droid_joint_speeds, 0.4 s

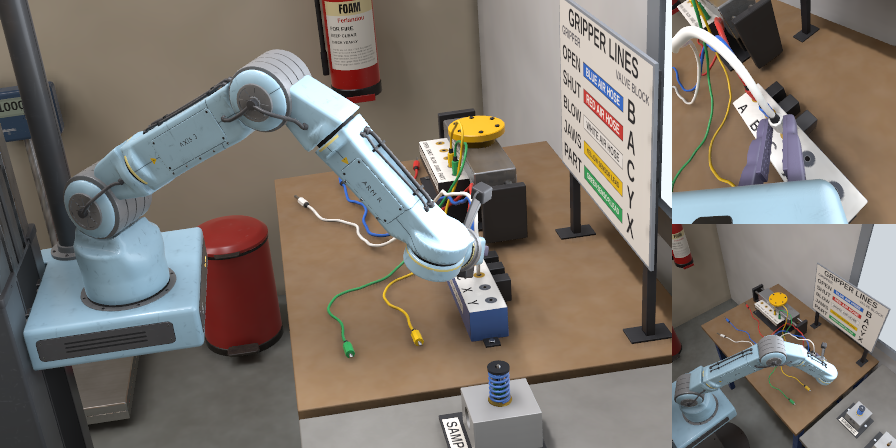R joints 32 55 2 86 -87 -79 -113, 651 -163 106, 47 75 -48, 84 -54 -2, 13. Torso joints 510. Camera 370 -1591 870, 4 90 -43, 99 -9 -11

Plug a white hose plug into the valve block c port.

[0.00, 0.04, 0.00, -0.02, 0.01, 0.01, -0.03, 0.99, 0.000]
